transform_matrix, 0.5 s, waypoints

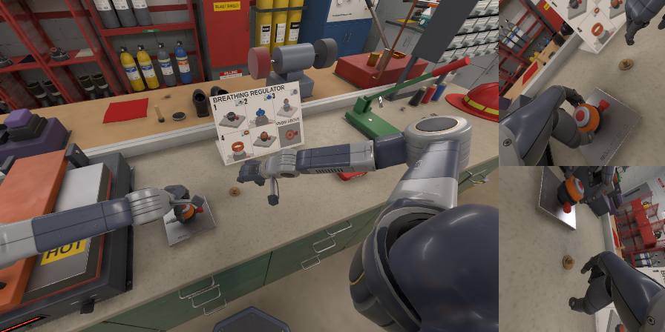R 528 -208 68, 33 -20 -92, 53 85 1, 36, tips 15 12 125, 15 81 125, 6 44 74, -10 40 66, -21 39 60. L 497 48 84, 0 1 -100, -96 29 1, 52, tips 16 -13 124, 23 -81 125, 6 -80 125, -10 -40 59, -21 -41 54. Base. Head -22 47. Camera 109 -31 653, 63 -26 -73, -38 -93 0
right matrix: -0.778 0.534 0.332 0.528 0.496 0.846 -0.198 -0.208 -0.387 0.010 -0.922 0.068; gripper: 0.036; thumb: 0.015 0.012 0.125; index: 0.015 0.081 0.125; middle: 0.006 0.044 0.074; ring: -0.010 0.040 0.066; little: -0.021 0.039 0.060
left matrix: -0.291 -0.957 -0.004 0.497 -0.957 0.291 0.009 0.048 -0.007 0.007 -1.000 0.084; gripper: 0.052; thumb: 0.016 -0.013 0.124; index: 0.023 -0.081 0.125; middle: 0.006 -0.080 0.125; ring: -0.010 -0.040 0.059; little: -0.021 -0.041 0.054
base: 0.000 0.000 0.000
head: -0.385 0.822

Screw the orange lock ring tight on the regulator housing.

right matrix: -0.781 0.528 0.334 0.527 0.491 0.849 -0.197 -0.209 -0.387 0.010 -0.922 0.068; gripper: 0.035; thumb: 0.016 0.012 0.125; middle: 0.006 0.043 0.073; ring: -0.010 0.041 0.066; little: -0.021 0.039 0.059
left matrix: -0.779 -0.627 -0.005 0.497 -0.627 0.779 0.000 0.048 0.004 0.003 -1.000 0.084; gripper: 0.038; thumb: 0.016 -0.032 0.122; index: 0.023 -0.072 0.124; middle: 0.006 -0.070 0.123; ring: -0.010 -0.042 0.056; little: -0.021 -0.042 0.051
